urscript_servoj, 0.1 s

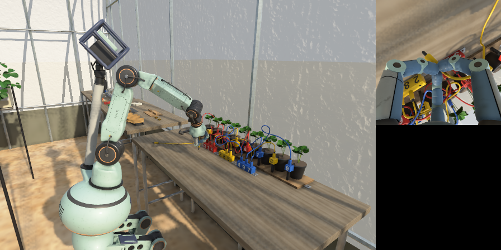R joints 28 0 113 42 53 -90, 447 -91 84, 35 32 -88, 69 54 47, 1, tips 0 -7 130, 9 2 133, -8 2 134. Torso joints 68. Base. Camera -234 -1080 561, 50 81 -30, 85 -52 -1
servoj([0.4829, -0.0085, 1.9663, 0.7382, 0.9242, -1.5779])
rq_move(253)
set_thumb([0.000, -0.007, 0.130])
set_index([0.009, 0.002, 0.133])
set_middle([-0.008, 0.002, 0.134])
set_torso([0.068])
set_base([0.000, 0.000, 0.0000])

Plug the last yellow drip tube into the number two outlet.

servoj([0.6122, 0.1033, 1.8965, 0.9826, 1.0099, -1.8446])
rq_move(239)
set_thumb([0.000, 0.006, 0.121])
set_index([-0.015, -0.008, 0.111])
set_middle([0.016, -0.009, 0.111])
